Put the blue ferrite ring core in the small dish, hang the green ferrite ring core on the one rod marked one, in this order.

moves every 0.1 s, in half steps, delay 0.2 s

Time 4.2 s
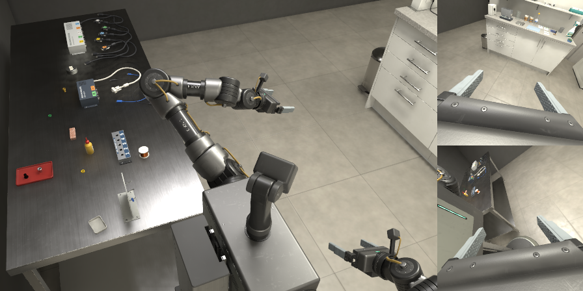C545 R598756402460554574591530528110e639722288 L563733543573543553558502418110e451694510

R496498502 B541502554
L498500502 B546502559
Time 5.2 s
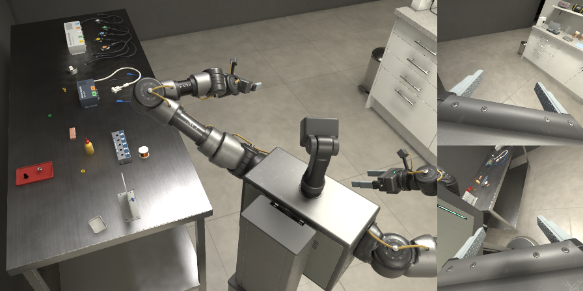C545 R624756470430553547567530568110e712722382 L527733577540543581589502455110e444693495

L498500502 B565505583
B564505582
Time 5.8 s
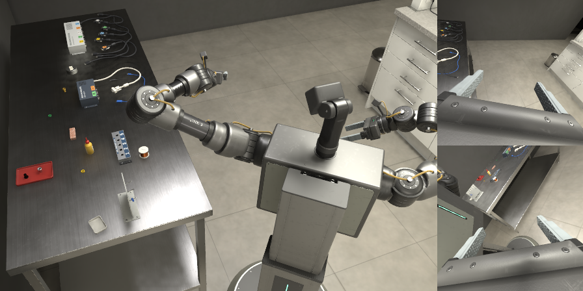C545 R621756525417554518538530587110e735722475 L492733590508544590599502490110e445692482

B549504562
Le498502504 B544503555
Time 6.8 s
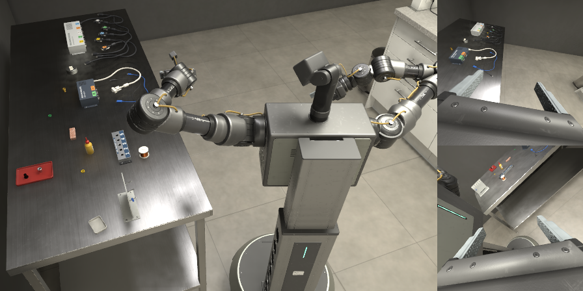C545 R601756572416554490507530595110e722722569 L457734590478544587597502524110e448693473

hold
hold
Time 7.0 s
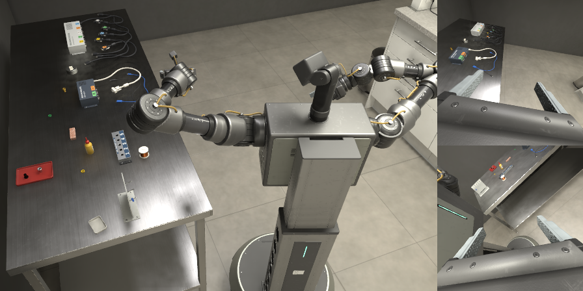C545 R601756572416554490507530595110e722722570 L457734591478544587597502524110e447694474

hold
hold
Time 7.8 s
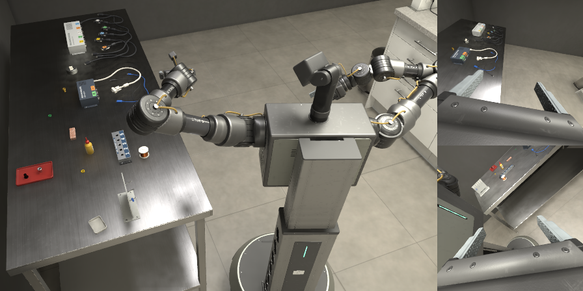C545 R600756572416554489506530595110e722722571 L456733589477543587597502525110e447694473

L497504506 B530501533
L498502504 B536501542
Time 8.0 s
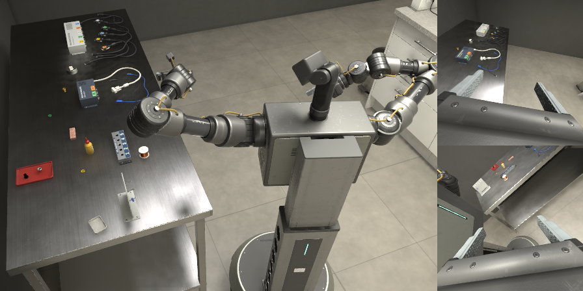C545 R597756575417554486503529596110e719722578 L452733587473543586596502529110e448694471

B542501550
R498500500 B548502559
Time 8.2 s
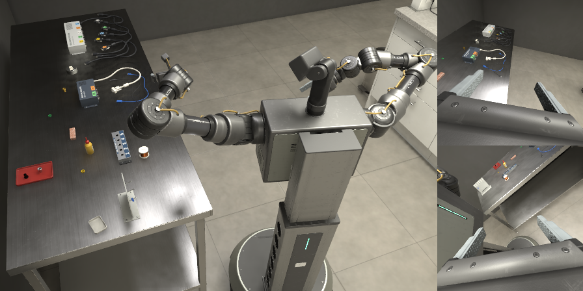C545 R591756583418554481497530595110e713722591 L446733586468543584594502534110e449694469

L498502500 B552503567
L496504502 B556503573
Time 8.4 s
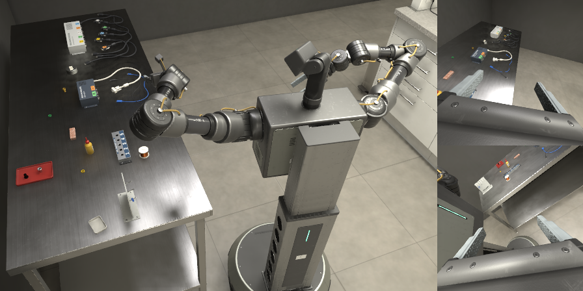C545 R583756592420554474489530595110e705722609 L438733583461543581591502542110e450694468

B559503576
B560504579
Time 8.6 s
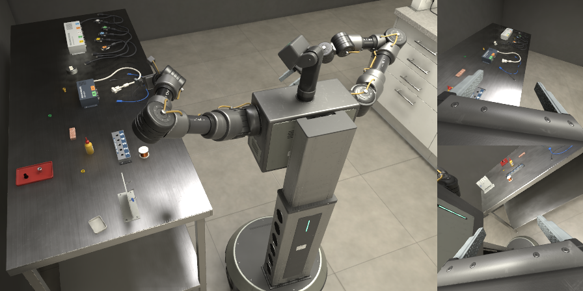C545 R571756603423554465479530593110e691722632 L429733578453543577586502551110e453694465

B562504583
L498500498 B562504581
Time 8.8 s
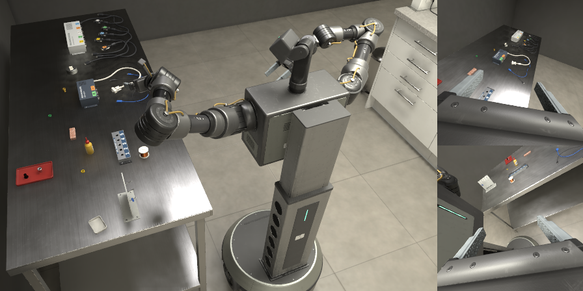C545 R557756613427554457469530590110e674722655 L418734573445544571579502561110e455694462

B561504580
B558504578
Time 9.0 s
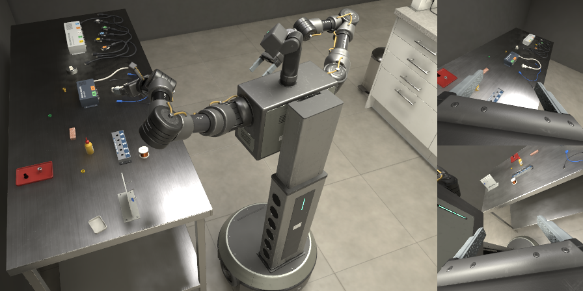C545 R542756622433554448458530586110e652722677 L409733565436544564571502570110e459694459

R498500498 B554504572
B550503566
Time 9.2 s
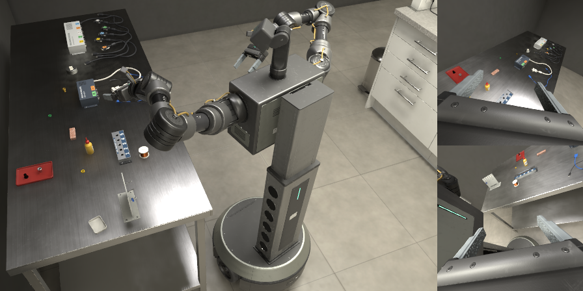C545 R525756629440554441448530580110e628722697 L400734556429544555562502578110e463694457

B545503559
R502498498 B540502552
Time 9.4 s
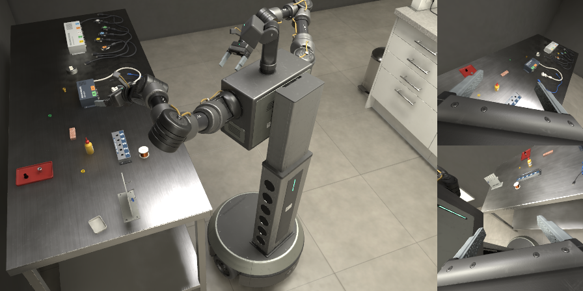C545 R510756633447554434439530574110e604722712 L393734547424544547554502584110e466694456

L502498500 B533502544
B526502533
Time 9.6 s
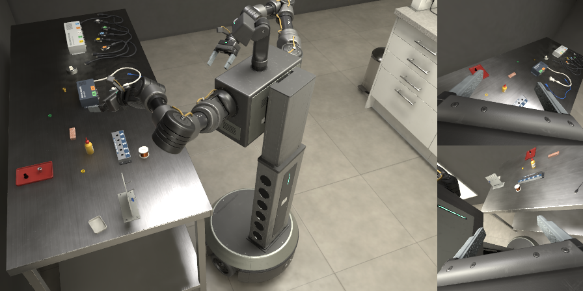C545 R497756635453554430433530568110e583722723 L388734539420544541546502589110e469694455

B518501524
R506498499 L504498498 B510501513
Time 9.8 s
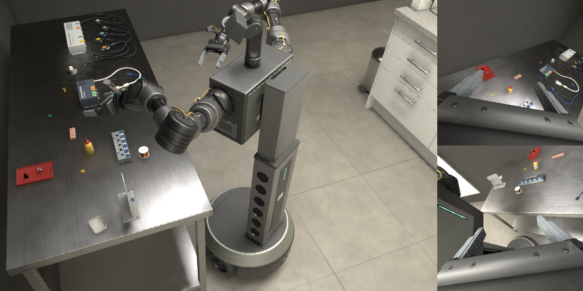C545 R488756636457554427429530564110e567722730 L385734534417544536541502591110e472694454

B503501506
B500501508
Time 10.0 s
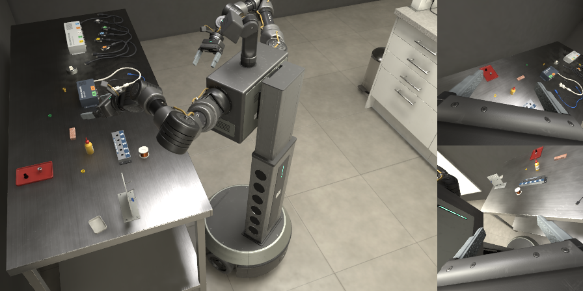C545 R483756636459554426427530562110e557722733 L384734531416544533538502592110e473694454

L502498500 B500501516
B500501525
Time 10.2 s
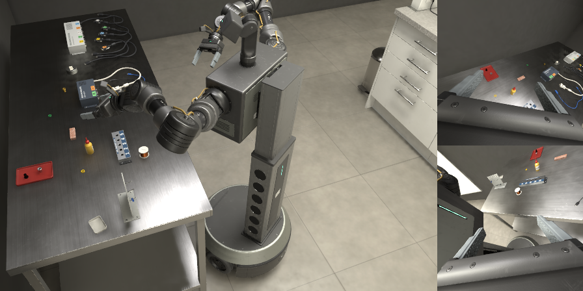C545 R483756636459554426427530562110e556722733 L384734531416544533538502593110e472694454

L496502498 B500501532
B500501539
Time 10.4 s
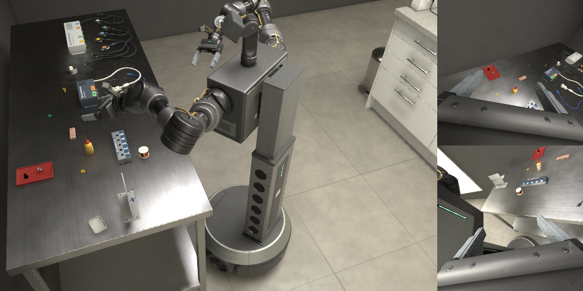C545 R482756635461554425426530560110e553722734 L385733527415543531535502594110e475694453

B500501545
L504498498 B500501552
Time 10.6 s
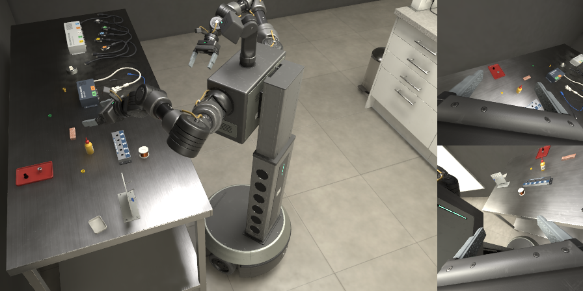C545 R479756632465554423423530556110e546722734 L387734519414544526531502595110e480694450

R500500498 B500501558
B500501563
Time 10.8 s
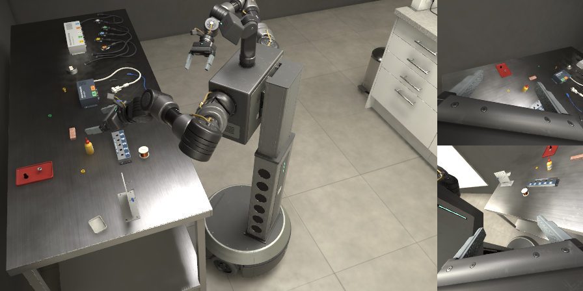C545 R475756627470554421419530550110e536722734 L392733508412544520524502597110e489694447

B500501568
L500500498 B501501573
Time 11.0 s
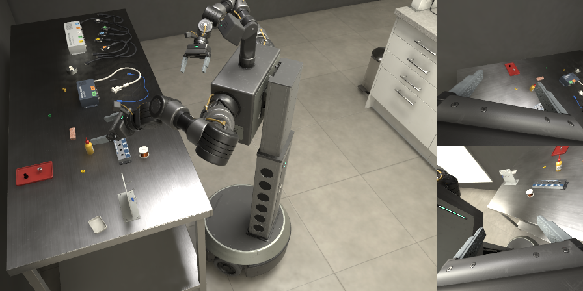C545 R471756621478554419415530543110e522722733 L399733495411544512515502599110e500694443

B500501577
B500501579
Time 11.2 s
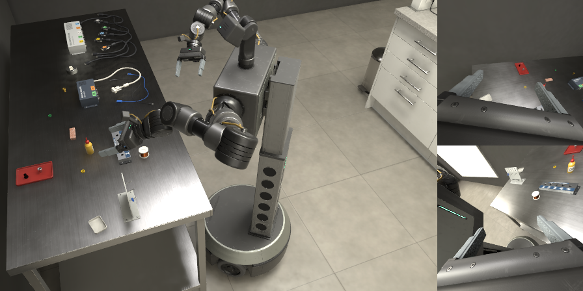C545 R467756613486554417411530534110e506722730 L408733481410544503504502600110e514694439

R500500500 L502500500 B500501583
B500501584
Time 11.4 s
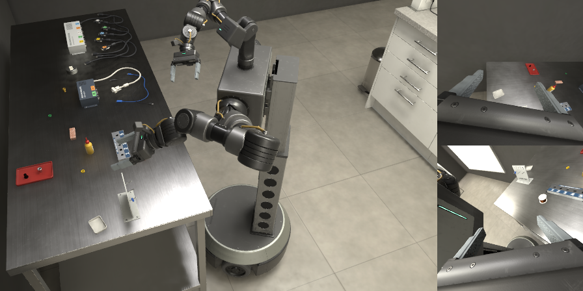C545 R463756604496554416407530523110e489722725 L420734466410544493493502600110e530694437

B500501584
B500501584
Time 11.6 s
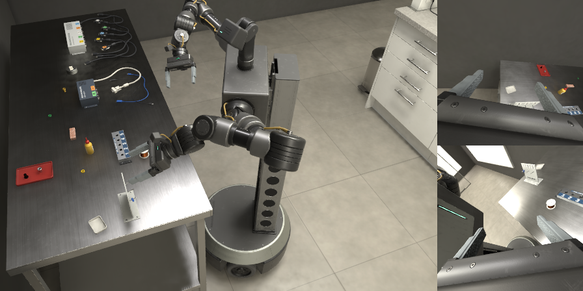C545 R460756594507554416405530511110e471722718 L435734452412544482481502598110e547694437

B499501583
B499501582
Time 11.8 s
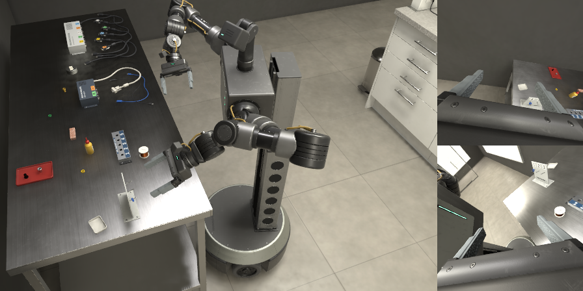C545 R458756584517554417405530499110e453722708 L452734439415544470468502595110e565694439

B500501580
B500502577
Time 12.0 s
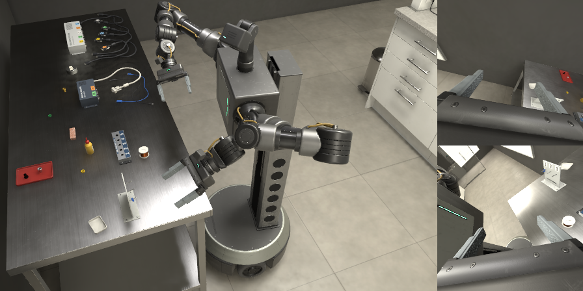C545 R458756574527554420405530488110e438722696 L469734429419544460457502590110e582694443

B499502571
B499502567
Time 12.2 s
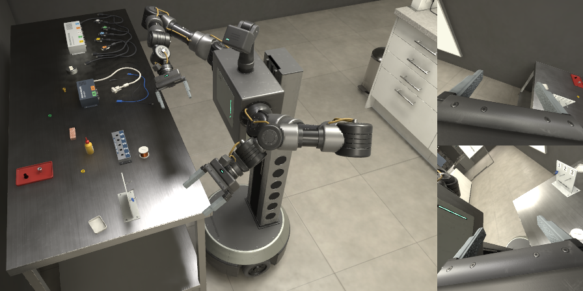C545 R459756564537554424408530476110e424722682 L488734422425544451446502584110e598694449

B499502563
B499502558
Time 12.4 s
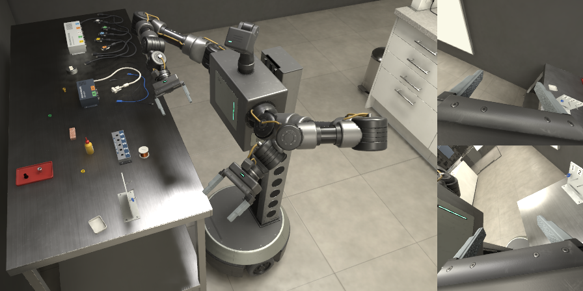C545 R461756555544554428410530467110e413722669 L504734417430544443438502578110e611694455

B500502551
L498500500 B500502544
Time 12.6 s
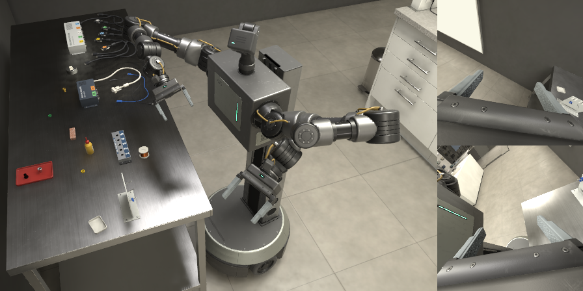C545 R463756548551554433414530459110e405722657 L519734415436544437431502572110e623694463

B500502536
L496498502 B499502528
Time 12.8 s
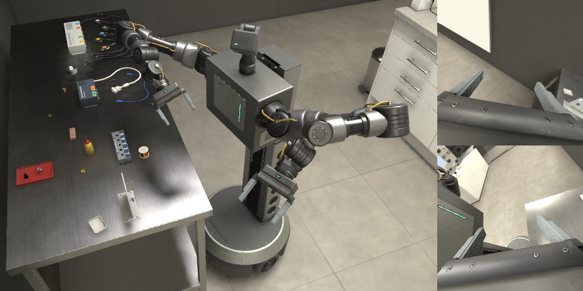C545 R465756542556554437417530452110e399722646 L531734413440544432426502567110e631694470

B499502521
R500500504 B500502513
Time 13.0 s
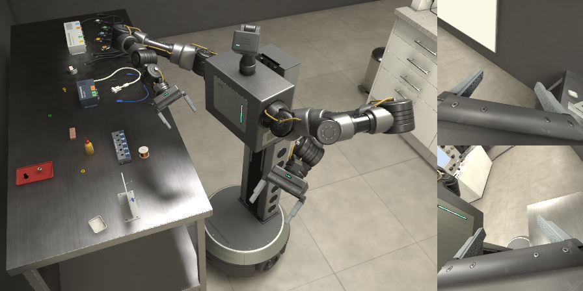C545 R467756539559554440420530448110e396722638 L539734413444544430422502563110e637694475

L498500500
hold
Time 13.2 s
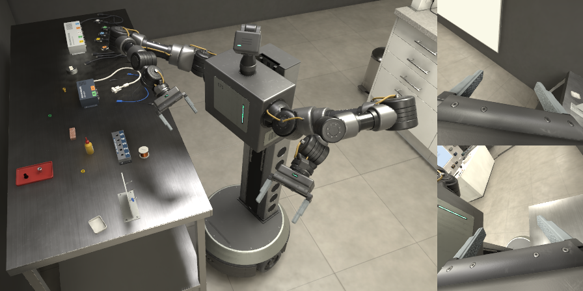C545 R468756537560554441421530446110e394722633 L543733413446543428421502561110e640694478

R498500500
hold
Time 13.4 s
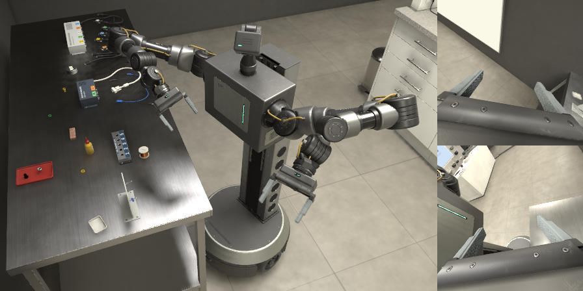C545 R469756537561554441421530446110e393722632 L544733413446544428420502561110e641694479

hold
hold
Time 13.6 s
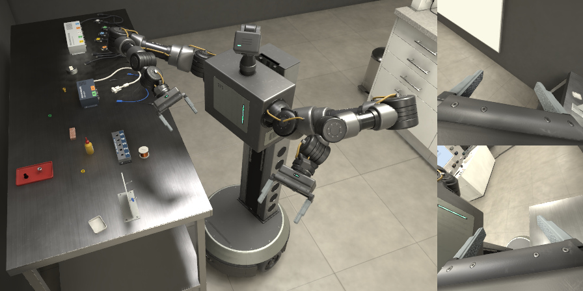C545 R468756537561554441421530446110e393722632 L544733413446544428421502561110e641694479

hold
R498502498500500502460 B500500500
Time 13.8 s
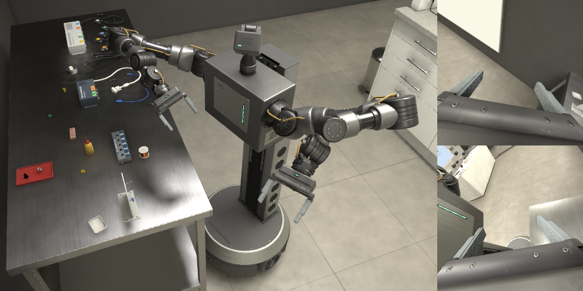C545 R468756537561554441421530446110e393722632 L544733413446544428421502561110e641694479

R491510485495498514460
R483520466488496527460
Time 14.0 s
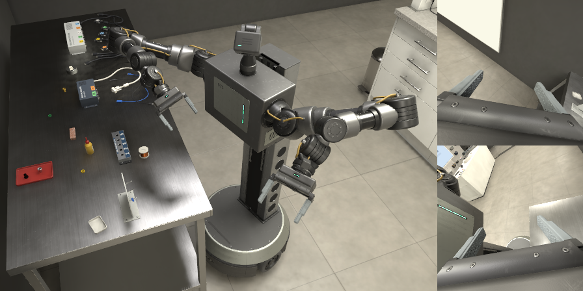C545 R468756537561554441421530446110e393722632 L544733413446544428421502561110e641694479

R473530447482494543460
R466540435479492552460
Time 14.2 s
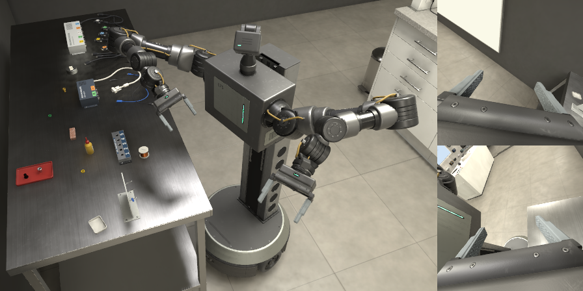C545 R467757535558556441420524445097e393721631 L544733413446544428421502561110e641694479

R460544428479490560460
R458548426480488563471e508474410
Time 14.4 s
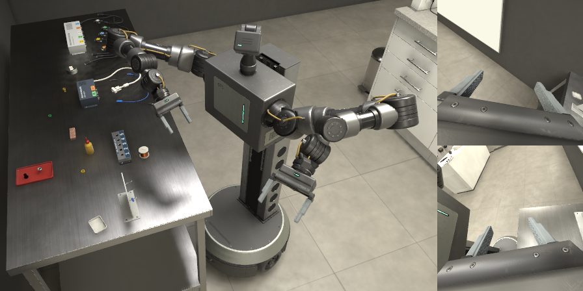C545 R465761530551560438419509442069e393720626 L544733413446544428420502561110e641694479

R458548426484488565500e513472403
R458548426488486567500e517476399
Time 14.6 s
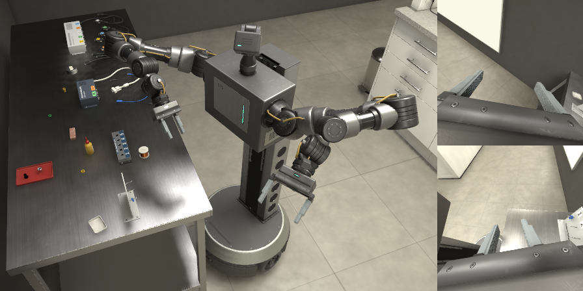C545 R461765523541565436422488439040e393719618 L544734413446544428420502561110e641694479

R456548426492486568500e524482394
R456550426494484566500e529484396
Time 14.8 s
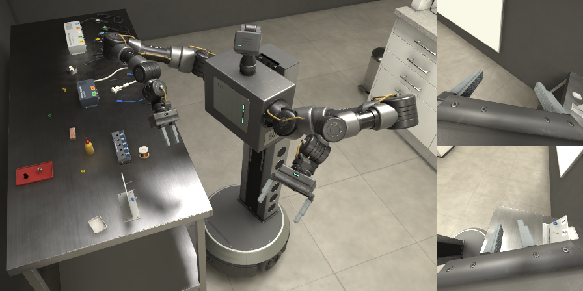C545 R457770515529569434429469437032e394716609 L544733413446544428420502561110e641694479

R454552426498484566500
R454552428500484566500
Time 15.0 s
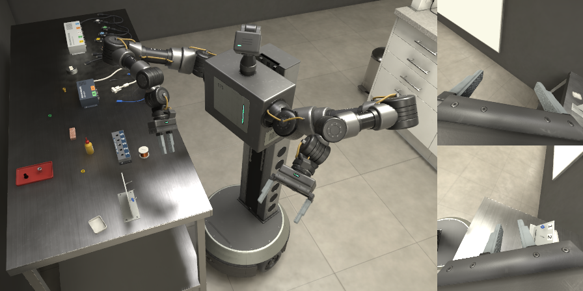C545 R452775508517573433442453434032e396715599 L544733413446544428420502561110e641694479

R452552429504482567500
R450552429508482565500
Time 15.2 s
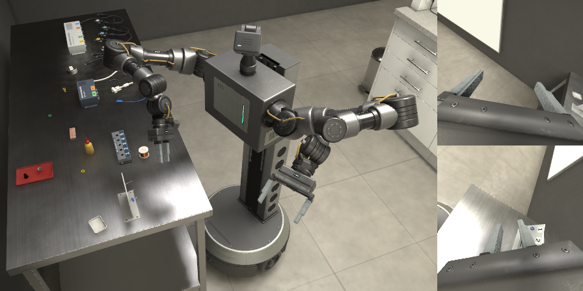C545 R448780501505575434457442431032e399713589 L544733413446544428420502561110e641694479

R450552433510482563500
R451550441513484559500
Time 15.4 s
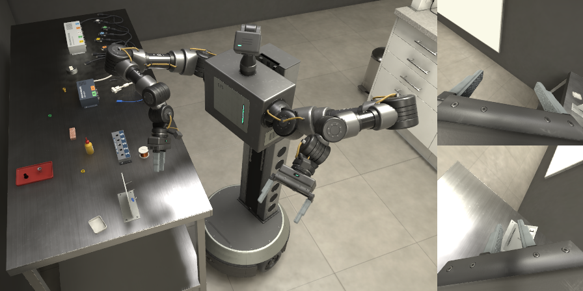C545 R443785494492575435475435428032e403713579 L544733413446544428420502561110e641694479

R454544454514488549500
R461534466511492537500
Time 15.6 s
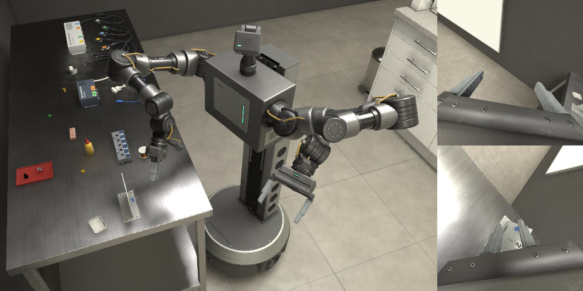C545 R439790487481575437494435424032e407714570 L544734413446544428420502561110e641694479

R472522481506494523500
R485512493
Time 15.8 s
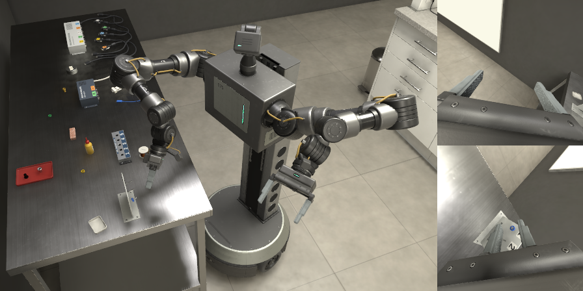C545 R434794483471574440507439421032e411715563 L544734413446544428420502561110e641694479

hold
hold
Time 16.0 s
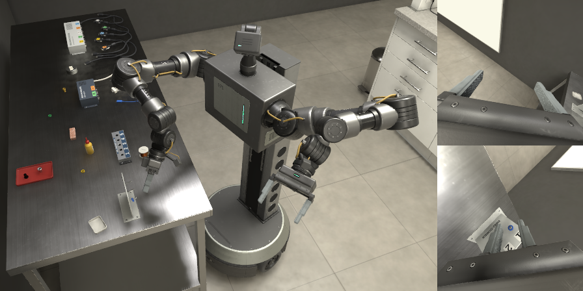C545 R432796481467573440512441421032e413717560 L544734413446544428420502561110e641694479

hold
hold
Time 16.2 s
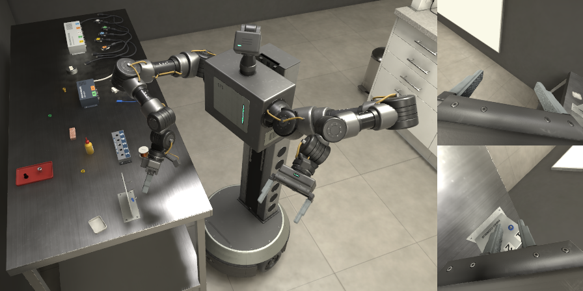C545 R431796481467573440512441421032e413717560 L544733413446544428421502561110e641694479

R487514491e498506500
R473526484e492518503
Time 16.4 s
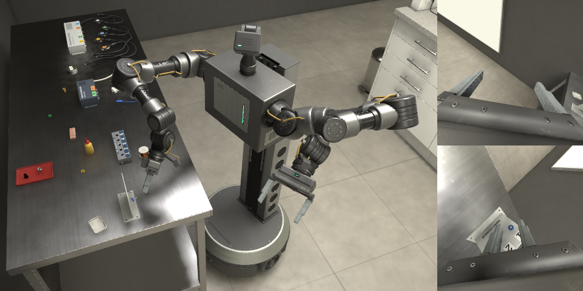C545 R432796481467573440512441421032e413717560 L544733413446544428421502561110e641694479

R460536478e485532507
R458534478
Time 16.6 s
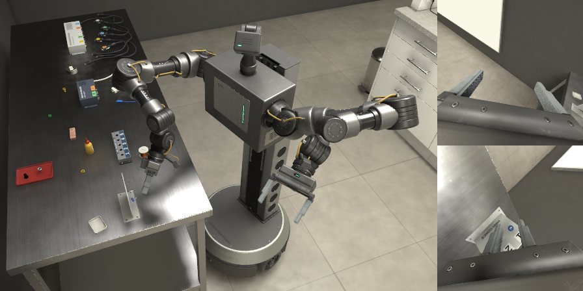C545 R430798480467573440512441421032e413717560 L544733413446544428421502561110e641694479

R463526483
R473516490
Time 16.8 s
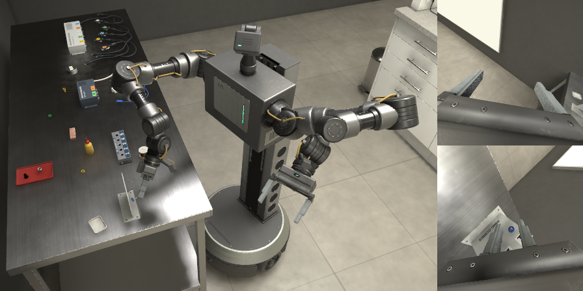C545 R426801478467573440512441420032e412720560 L544733413446544428421502561110e641694479

R484508495
hold
